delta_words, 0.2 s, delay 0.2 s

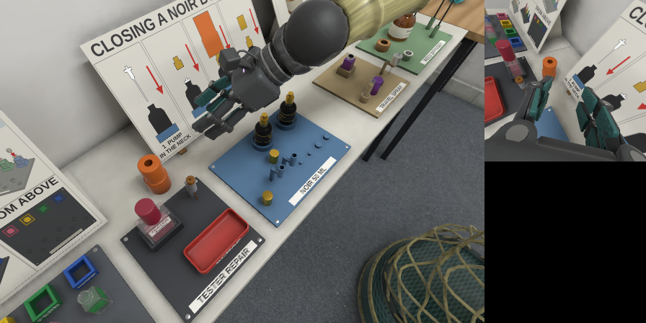R -69 374 357, -74 68 -2, -3 0 100, 54. Base. Camera 524, -1 83 56, 100 2 0

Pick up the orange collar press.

R right 5 down 1 away 7 cw 1 B503500512
